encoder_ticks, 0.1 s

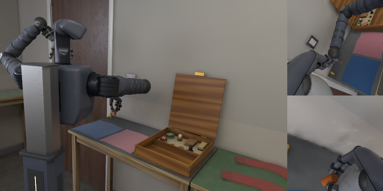R joints 83 21 -94 100 50 -103 118, 549 -86 110, 0 0 -100, 75 -67 0, 13, tips 15 32 124, 24 59 126, 7 59 125, -10 42 56, -22 42 51. L joints 111 60 -46 119 -52 95 -162, 300 181 483, -1 -4 -100, -47 88 -3, 96, tips 15 12 123, 21 -106 124, 4 -106 125, -13 -107 122, -28 -104 102. Torso joints 698. Base. Camera -856 -607 564, 95 21 -22, 23 -97 6
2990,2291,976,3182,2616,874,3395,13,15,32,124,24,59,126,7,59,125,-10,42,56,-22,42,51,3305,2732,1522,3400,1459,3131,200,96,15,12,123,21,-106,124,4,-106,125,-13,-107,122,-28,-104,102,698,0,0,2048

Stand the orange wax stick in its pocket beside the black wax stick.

2999,2362,985,3270,2620,860,3391,0,16,42,121,23,54,124,6,55,123,-10,42,56,-21,42,52,3306,2730,1522,3401,1459,3131,201,96,15,12,123,21,-106,124,4,-106,125,-13,-107,122,-28,-104,102,698,0,0,2048
